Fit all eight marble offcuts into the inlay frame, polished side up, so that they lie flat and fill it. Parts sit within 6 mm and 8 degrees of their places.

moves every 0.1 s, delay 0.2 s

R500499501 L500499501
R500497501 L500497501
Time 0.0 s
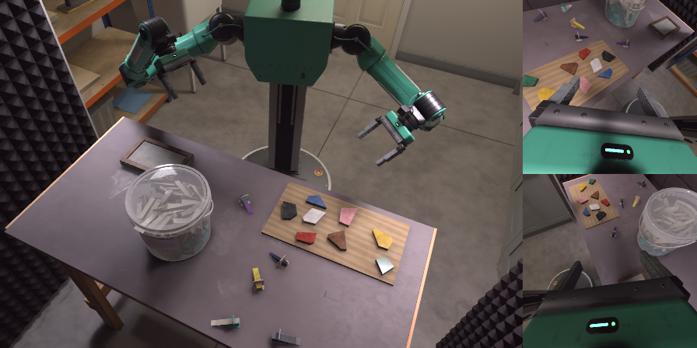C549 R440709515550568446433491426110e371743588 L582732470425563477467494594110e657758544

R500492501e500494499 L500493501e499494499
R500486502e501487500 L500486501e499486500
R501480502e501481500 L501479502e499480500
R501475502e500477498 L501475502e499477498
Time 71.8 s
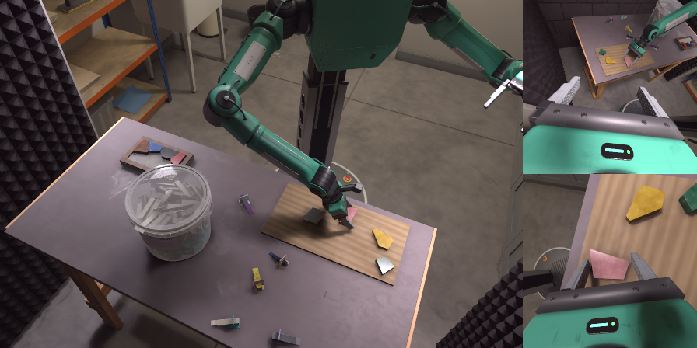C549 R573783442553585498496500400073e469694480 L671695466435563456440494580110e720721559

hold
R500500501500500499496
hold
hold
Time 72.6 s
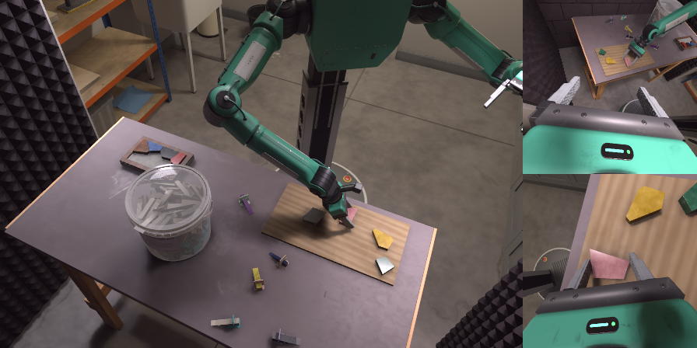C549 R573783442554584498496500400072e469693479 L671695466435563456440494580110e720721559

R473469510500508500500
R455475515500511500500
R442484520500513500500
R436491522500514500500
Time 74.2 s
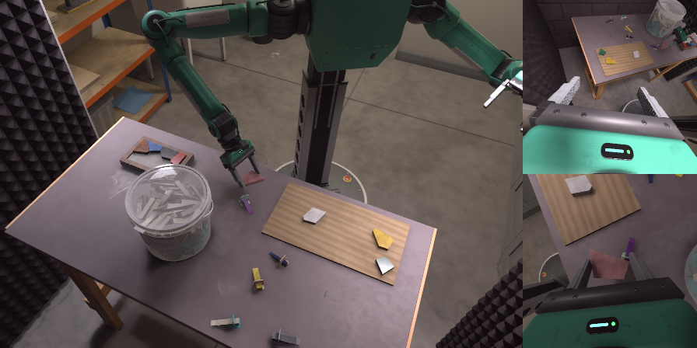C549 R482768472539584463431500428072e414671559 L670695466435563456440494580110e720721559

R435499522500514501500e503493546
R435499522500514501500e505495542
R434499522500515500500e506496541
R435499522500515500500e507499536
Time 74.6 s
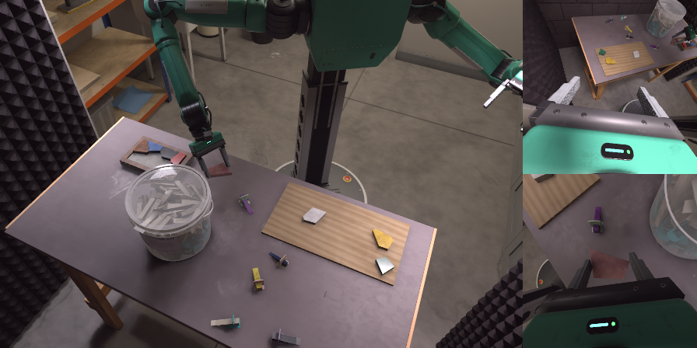C549 R454768481530584456417500444072e415668580 L670695466435563456440494580110e720721559

R435499522500514500500e507502531
R434499523500514501500e508505528
R434498522500514501500e507509525
R438499522500514500500e507510521
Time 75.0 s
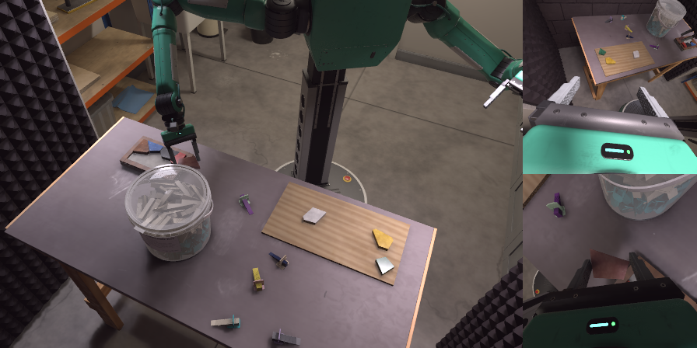C549 R425768490521584450407501463072e418669595 L670695466435563456440494580110e720721559

R442499520500513500500e505509513
R447501519500512501500e503507508
R452502517500511501500e502508504
R461503514500509501500e501509502
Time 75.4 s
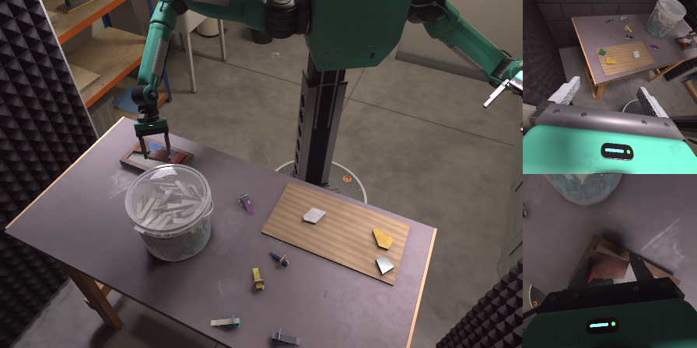C549 R399769499511584447402501482072e421673602 L670695466435563456440494580110e720721558

R468504511500507500500
R477507509500506500500
R485507506500505501500
R492507504
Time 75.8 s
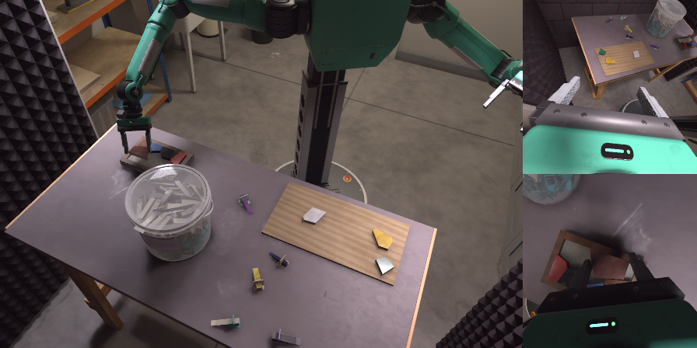C549 R383771504504584446400501494072e421677603 L670695466435563456440494580110e720721558

R497505502
hold
hold
R501499501
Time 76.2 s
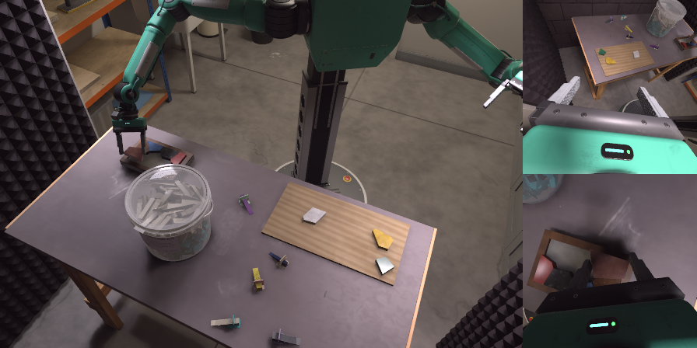C549 R380774505502584446400500498072e421678602 L670695466435563456440494580110e720721558

hold
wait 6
R503498502
hold
hold
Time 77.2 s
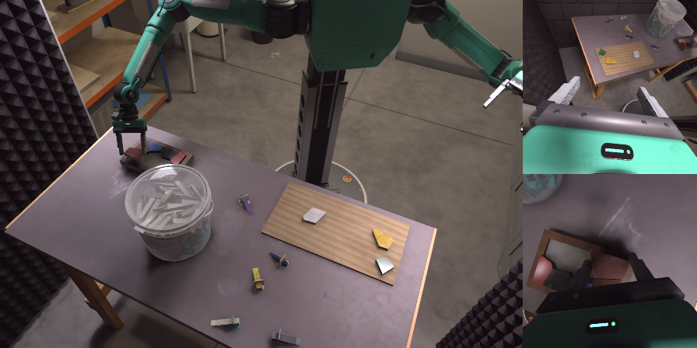C549 R380774505502584446400500498072e421678602 L670695466435563456440494580110e720721558

hold
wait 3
R501500501
R502502501499500499500
R502503502
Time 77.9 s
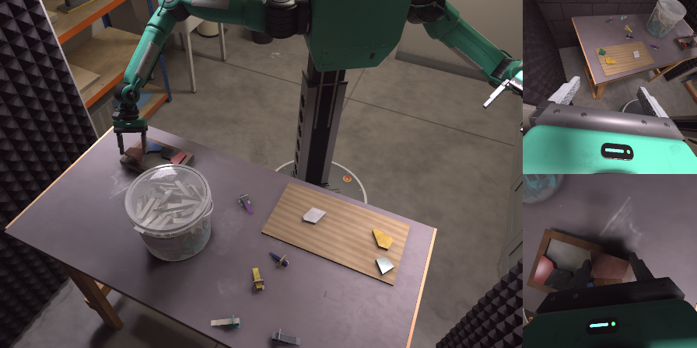C549 R380775505502584446400500498072e421678602 L670695466435563456440494580110e720721558

R501504502
R501504502
R501503502
R501503502
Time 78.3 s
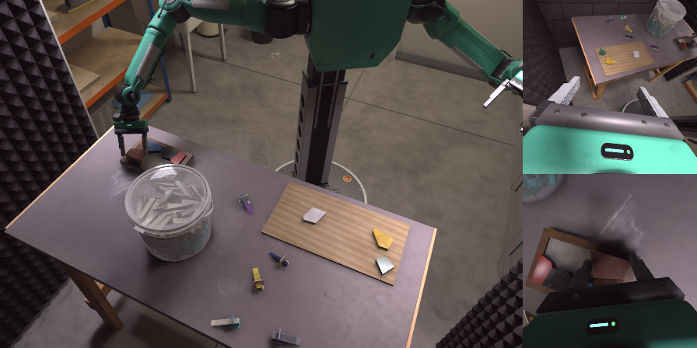C549 R381777506502584446400501498072e421680602 L670695466435563456440494580110e720721558

R501504502
R500504502
R500503502
R501503501
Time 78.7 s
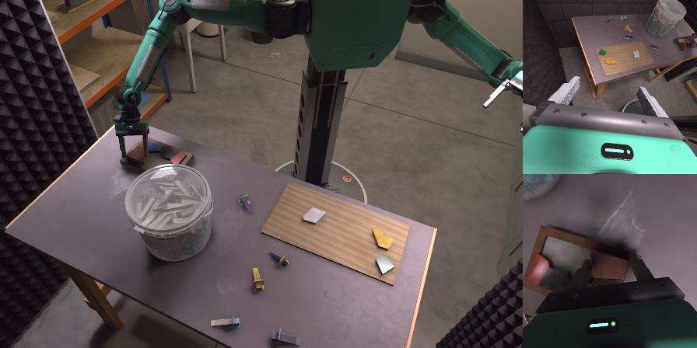C549 R381779506502584446400501498072e421681601 L670695466435563456440494580110e720721558

R501502501
hold
hold
R501500501499500500510
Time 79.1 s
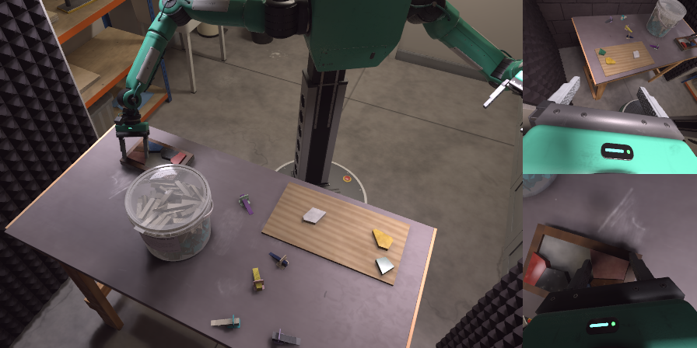C549 R381780506502584446400501497072e421682601 L670695466435563456440494580110e720721558

R501500501499500500505
R500499501500500500500
hold
hold
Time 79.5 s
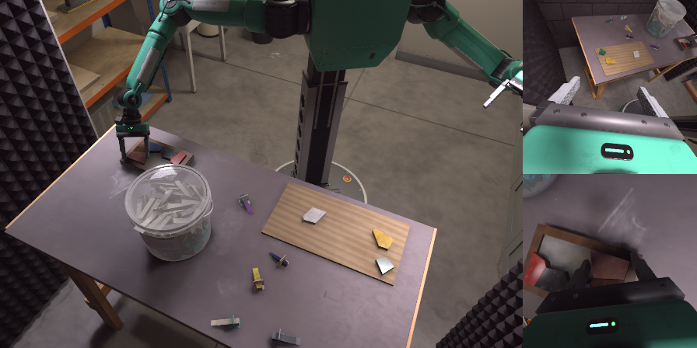C549 R381781506503584445400501498077e421682601 L670695466435563456440494580110e720721558

hold
R502489501
R505479500
R517475495e501482506
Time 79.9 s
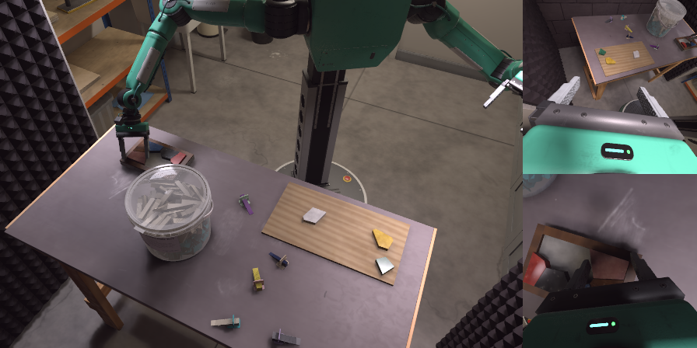C549 R381779506502584445400501497077e421681601 L670695466435563456440494580110e720721558

R531477488500499500500
R547482481500498500500
R557488477500498500496
R559494476e492467472
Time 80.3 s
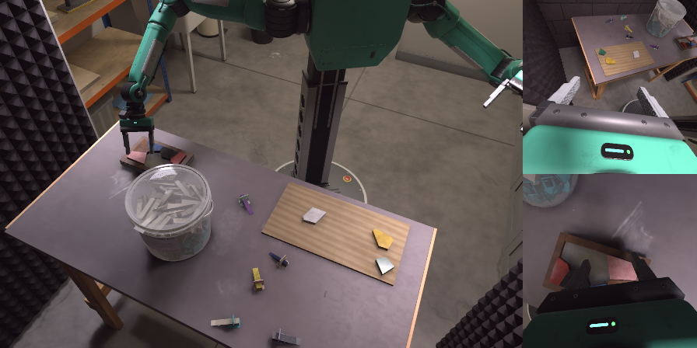C549 R393770501503584446400501496077e420670601 L670695466436563456440494580110e720721559

R559498477499498499496e493477471
R556499479e494488474
R551499481500499499496e495500480
R551499480500499499500e495513485
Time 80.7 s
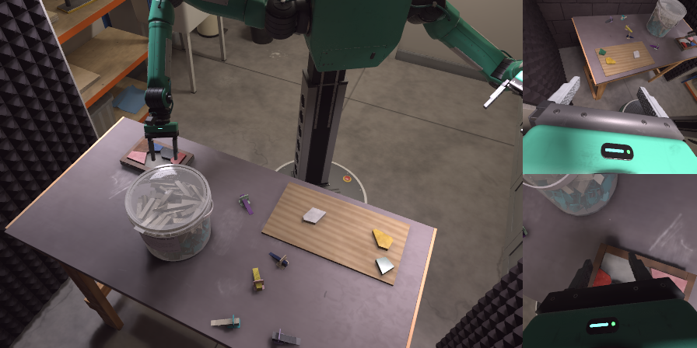C549 R417768491504584445400501494069e417660590 L670695465435563456440494580110e720721558

R555499477499498500495e495525488
R558498475e495531482
R561499473500499500500e495528471 Le500501500
R561499473500499500500
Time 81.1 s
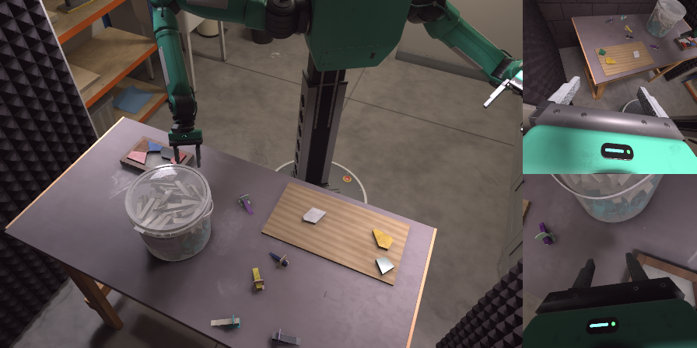C549 R441768481505583445400501492060e415669583 L670695466435563456440494580110e720721559

R561499472500498500500
R559499473e499501431
R559500473500499500500e505497425
R561501473500498499500e512501424
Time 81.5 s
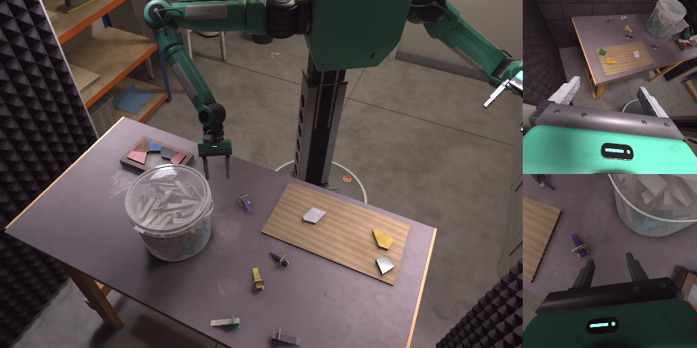C549 R466768468506583445400500490060e414674561 L670695466436563456440494580110e720721559

R561499471e517505427
R560499471500499500500
R560499470500498500500
R559499469
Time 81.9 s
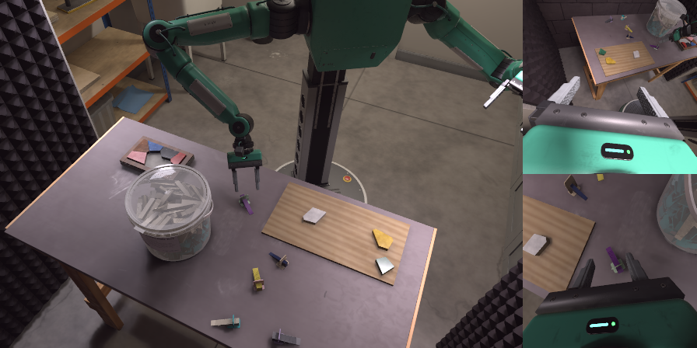C549 R492768455507583445401501488060e421676529 L670695466435563456440494580110e720721559

R558499470499498500500e539506437
R558499469e544505440
R557498468500498500500e545505447
R557499468500498500500e548507452
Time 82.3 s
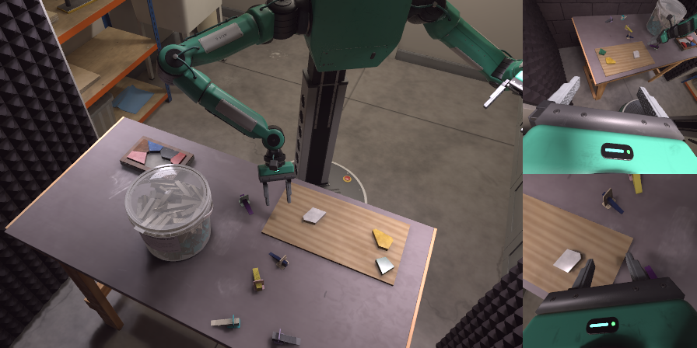C549 R518768441508583444401501486060e437679502 L671695466435563456440494580110e720721559

R557499467e550506456
R557499467499499500500e553505460
R556499467499498500500e554504465
R556499466e554504470
